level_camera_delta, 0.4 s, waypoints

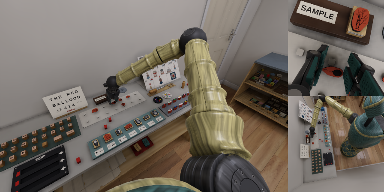R -244 639 713, -24 91 35, 82 0 57, 41. Base. Head -40 40. Camera 683, 0 65 76, 100 0 0

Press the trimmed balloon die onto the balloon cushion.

R486463398499453477494 B500500500
